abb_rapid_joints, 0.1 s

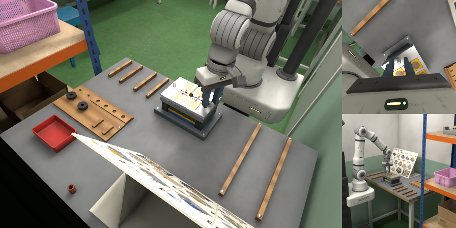R joints 0 1 134 0 45 120, 395 1 105, 0 0 -100, 87 -50 0, 27. Torso joints 393. Camera 850 153 545, -57 -36 -74, -58 81 6
MoveAbsJ [-0.2,1.1,133.7,0.0,45.3,119.9], vmax, fine, tool0;
g_MoveTo 26.8;
Set_torso [393.0];

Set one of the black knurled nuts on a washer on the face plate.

MoveAbsJ [-0.1,0.0,133.1,0.0,46.9,119.8], vmax, fine, tool0;
g_MoveTo 32.8;
